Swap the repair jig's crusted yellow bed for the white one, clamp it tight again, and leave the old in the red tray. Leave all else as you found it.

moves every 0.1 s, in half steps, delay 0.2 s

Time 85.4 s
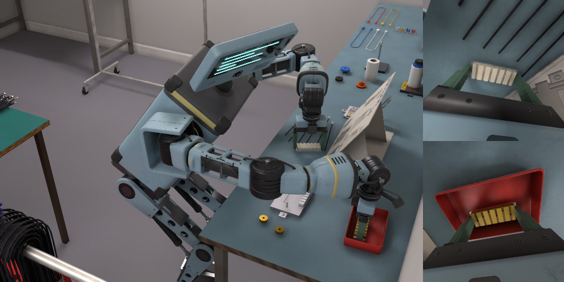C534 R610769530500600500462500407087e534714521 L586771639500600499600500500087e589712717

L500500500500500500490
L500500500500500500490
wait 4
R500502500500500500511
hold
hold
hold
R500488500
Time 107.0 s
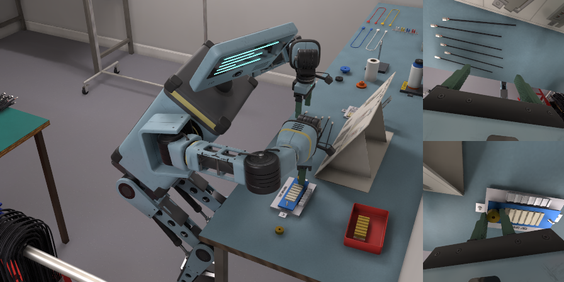C534 R570766584499600500467500406027e530705518 L581743659500600500452500412097e580709733

R504498501498616499500e499484504
R504498501498618499500
R506498499498616499500e500480507
R504498501498608499500
R504498501498568499500
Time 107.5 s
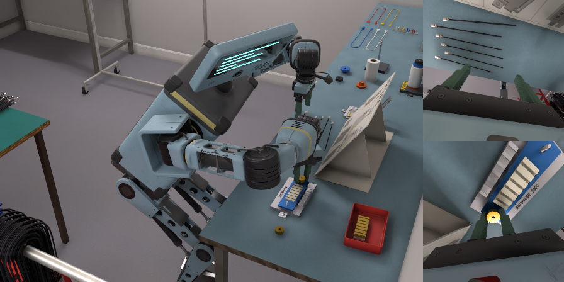C534 R570766584500600500401500486027e529701519 L581743659500600500452500412097e580709733

R504498501500524500500
hold
hold
R503498500500450500513
R503496500500400500500e501508498
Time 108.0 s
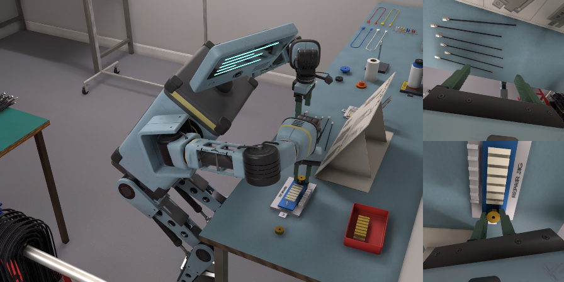C534 R570766584500600499401500517027e529700519 L581743659500600500452500412097e580709733

R501498498500384500500
R500500500500384500500e501512496
R499500502502384501500
R500500500502384501500e501510498
R498502499500386500500
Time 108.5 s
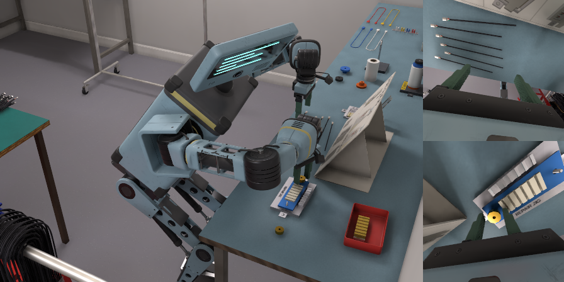C534 R571765584500600500436500423040e530704518 L581743659500600500452500412097e580709733

R500500500500388500500
R500500500500388500500e501512498
R500500500500390500500
R500500500502388501500e500508497
R500502500502388501500
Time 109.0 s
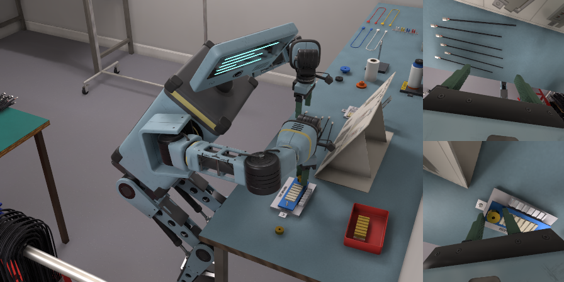C534 R570765584500600499538499407040e530707518 L581743659500600500452500412097e580709733

R500500500500390500500e502504501
R500500500500390500500
R500500500500388500500
R500500500500388500500e500510497
R498500499500388500500
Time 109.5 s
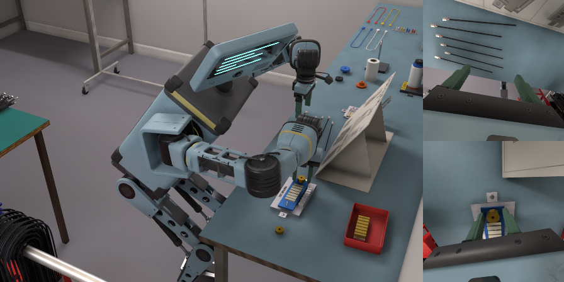C534 R571765584500600499599500488040e530710518 L581743659500600500452500412097e580709733

R500500500502388501500e498504496
R500500500502388501500
R500500500501388498500
R500502500501388498500e502508501
R500500500500388500500
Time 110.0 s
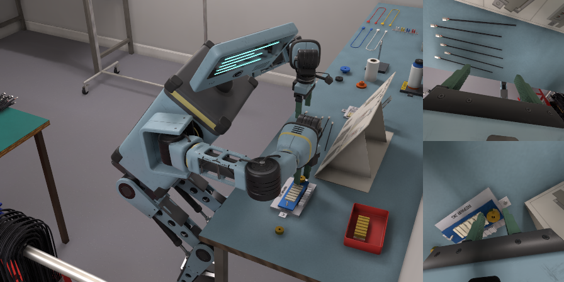C534 R570765584500600500558500582040e530712517 L581743659499600500452500412097e580709733

R500498500500388500500e500500500
R500500500502388501500
R500500500502410501460
R500502500500492500500
R500500500498574499500e498490499
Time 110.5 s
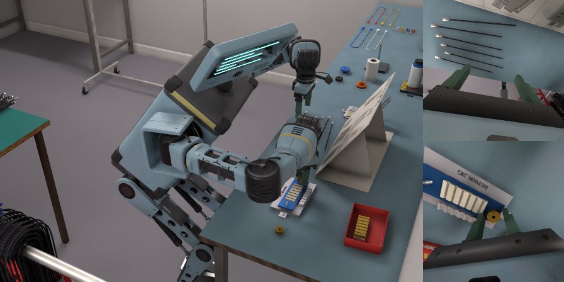C534 R570765584500600500462500593037e531714517 L581743659500600500452500412097e580709733

R500500500498608499500
R500500500500612500500
R500500500500612500500e498492499
R500500500497612500500
R500500500497610500500
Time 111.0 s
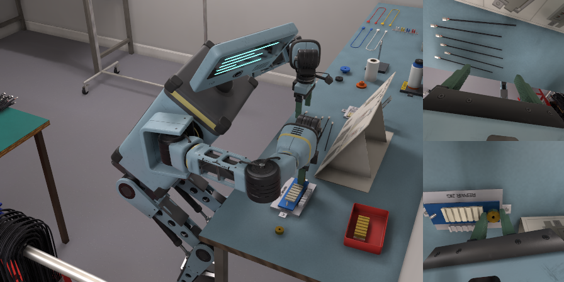C534 R570765584500600500549500587027e530712517 L581743659500600500452500412097e580709733

R500500500497612500500e502492504
R500500500499610502500
R502500501499612502500e500486503
R502500501499612502500
R502500501499612502500
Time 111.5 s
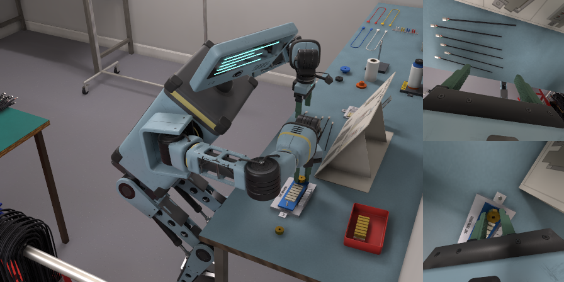C534 R570765584500600500600500499027e530710517 L581743659500600500452500412097e580709733

R502500501500612500500e500490503
R502500501500612500500
R502498501500612500500
R503498500500612500500e499488502
R503498500498612499500
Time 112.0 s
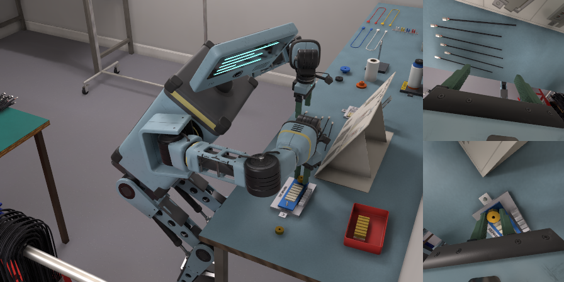C534 R570766584500600500547500412027e530708517 L581743659500600500452500412097e580709733

R503498500498612499500
R503498500500610500500e501484506
R503498500498614499500
R503498500498616499500
R503498500498618499500e498482503
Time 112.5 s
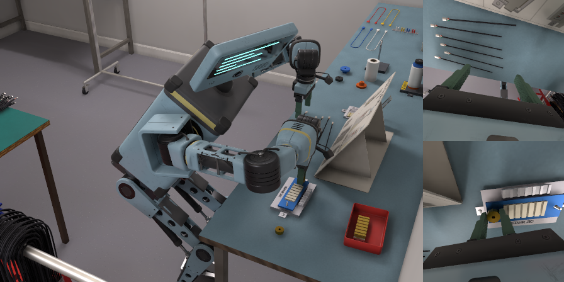C534 R570766584500600500445500416027e530704518 L581743659500600500452500412097e580709733

R503498500499618502500
R503498500499618502500
R503498500500604500500e499486504
R503498500498558499500
R503498500500518500500
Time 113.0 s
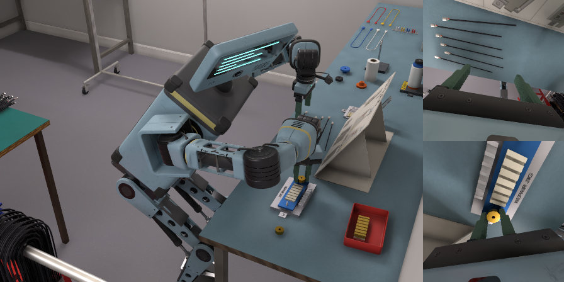C534 R570766584500600500400500509027e529701519 L581743659500600500452500412097e580709733

R503498500500502500500
hold
R503498500500484500513
R503498500500440500500
R500500500500400500500e503512500
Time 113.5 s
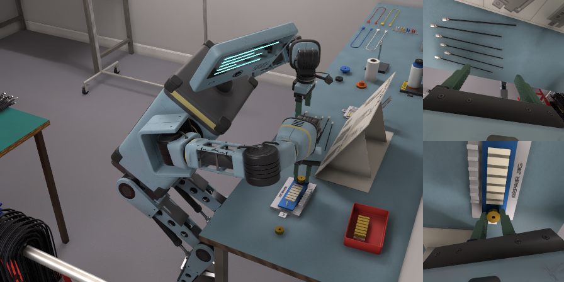C534 R570766584500600500401500513035e529700519 L581743659500600500452500412097e580709733

R500500500500384500500
R500500500500382500500e503512500
R500500500500382500500
R498500499500384500500e501512498
R498500499502386501500
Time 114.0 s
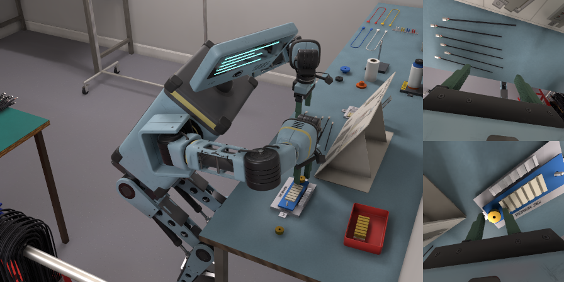C534 R571765584500600499439500421040e530704518 L581743659499600500452500412097e580709733

R500500500502388501500e501512498
R500502500500388500500
R500500500500388500500e503508502
R500500500500388500500
R500500500500388500500e502504501
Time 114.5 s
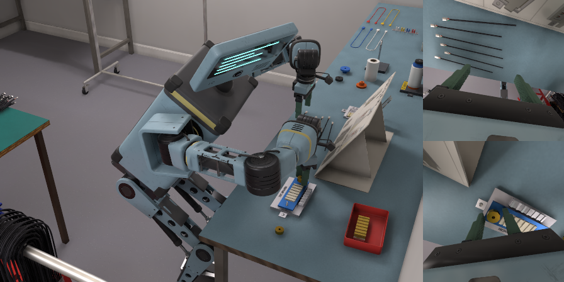C534 R570765584500600500541500409040e530707518 L581743659499600500452500412097e580709733

R500500500500388500500
R500500500500390500500
R500500500502390501500e500510497
R500500500502388501500
R500500500500388500500e502506501
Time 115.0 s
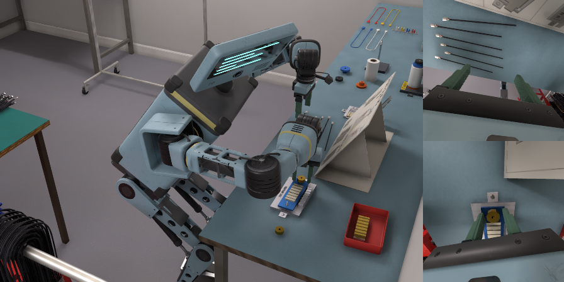C534 R570765584500600500600500492040e530710518 L581743659500600500452500412097e580709733

R500502500501388498500
R500500500501388498500e500502500
R500500500500390500500
R500500500500390500500
R500502500502388501500e502510501
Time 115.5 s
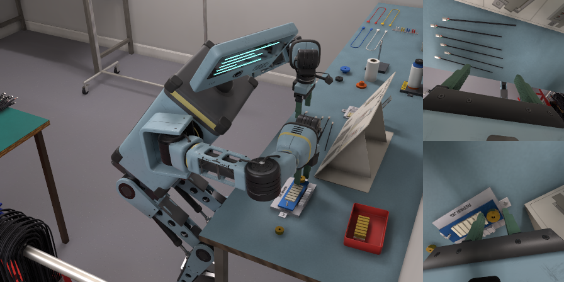C534 R570765584500600499554500584040e531712517 L581743659499600500452500412097e580709733

R500500500502432501460
R500498500500520500500
R500500500498588499500e498490499
R500500500498608499500
R500500500500612500500
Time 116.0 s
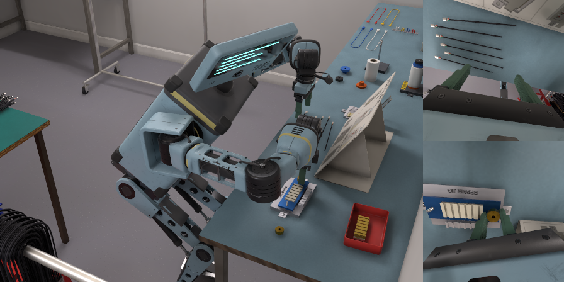C534 R570765584500600500537500593027e530712517 L581743659499600500452500412097e580709733

R500500500500612500500e498494499
R500500500497612500500
R502500501497612500500e500486503
R502500501499612502500
R502500501500612500500
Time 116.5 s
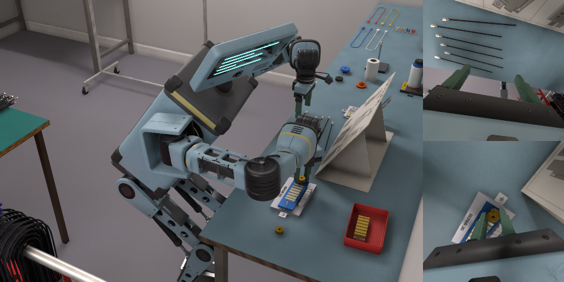C534 R570765584500600499599500512027e530710517 L581743659500600500452500412097e580709733

R502500501500612500500e500490503
R502500501500612500500
R502498501500612500500
R502498501500612500500e499486502
R503498502498612499500
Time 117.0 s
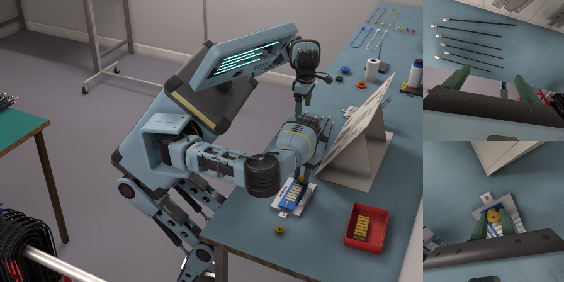C534 R570766584500600500558500419027e530708517 L581743659500600500452500412097e580709733

R504498501497612500500
R504498501500612500500e499486502
R503498500498612499500
R503498500498614499500
R503498500498618499500e499488502
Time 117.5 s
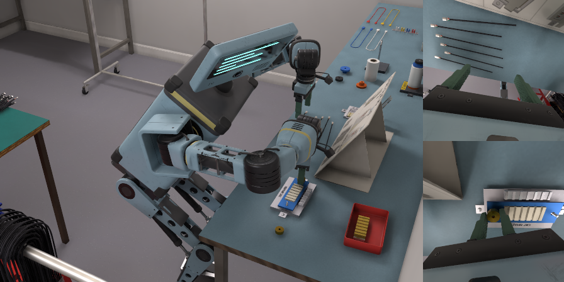C534 R570766584499600500457499410027e530705518 L581743659500600500452500412097e580709733

R503498500498620499500
R503498500498618499500e500480507
R503498500498616499500
R503498500498586499500
R503498500500538500500
